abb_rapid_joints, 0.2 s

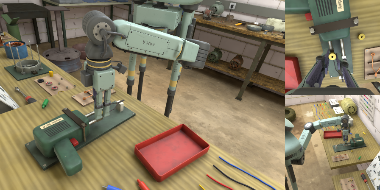R joints -44 103 75 88 77 105 168, 761 -9 971, 0 0 -100, -57 -82 0, 20. Torso joints 610. Camera 1180 226 1336, -82 -21 -53, -31 95 11
MoveAbsJ [-44.5,102.9,75.4,87.9,77.1,104.6,167.9], vmax, fine, tool0;
g_MoveTo 20.1;
Set_torso [609.8];

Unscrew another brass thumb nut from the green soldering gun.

MoveAbsJ [-45.0,105.2,77.6,87.9,74.8,102.4,147.3], vmax, fine, tool0;
g_MoveTo 11.7;
Set_torso [608.9];
